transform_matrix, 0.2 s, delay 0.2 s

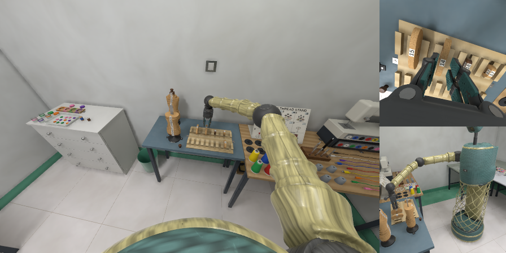R 984 -326 105, 1 0 -100, -34 -94 0, 29. Base. Head -10 40. Camera 134 -16 823, 75 -14 -64, -18 -98 0
matrix: 0.940 -0.341 0.007 0.984 -0.341 -0.940 0.002 -0.326 0.006 -0.004 -1.000 0.105; gripper: 0.029
base: 0.000 0.000 0.000
head: -0.178 0.699

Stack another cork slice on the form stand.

matrix: 0.940 -0.341 0.006 0.985 -0.341 -0.940 0.001 -0.326 0.005 -0.003 -1.000 0.071
